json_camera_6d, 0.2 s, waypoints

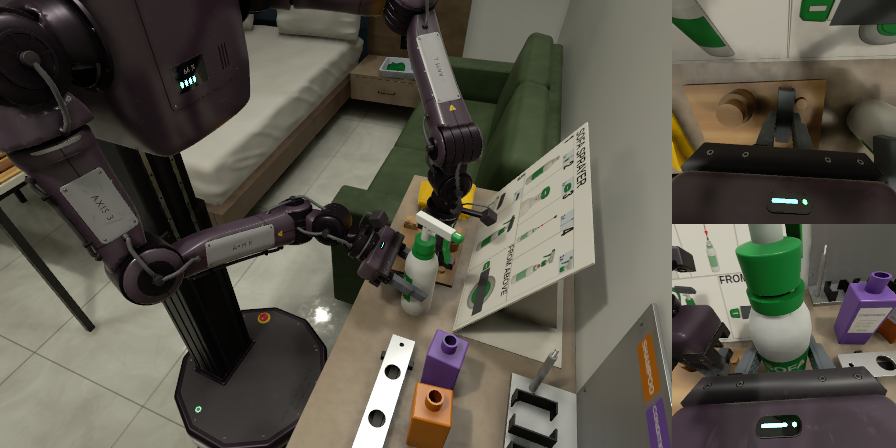R 169 110 763, 85 53 0, -39 63 -67, 59. L 221 71 886, 3 74 67, -50 59 -63, 21. Base. Camera 1522, -4 -74 -67
{"right": {"position": [0.169, 0.110, 0.763], "rotation": [0.357, -0.567, -0.742, -0.391, 0.631, -0.670], "gripper": 0.059}, "left": {"position": [0.221, 0.071, 0.886], "rotation": [0.865, 0.313, -0.392, -0.500, 0.592, -0.632], "gripper": 0.021}, "base": [0.000, 0.000, 0.000]}

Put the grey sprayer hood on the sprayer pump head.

{"right": {"position": [0.169, 0.110, 0.762], "rotation": [0.356, -0.567, -0.743, -0.391, 0.632, -0.669], "gripper": 0.049}, "left": {"position": [0.221, 0.071, 0.886], "rotation": [0.865, 0.313, -0.392, -0.500, 0.592, -0.631], "gripper": 0.000}, "base": [0.000, 0.000, 0.000]}
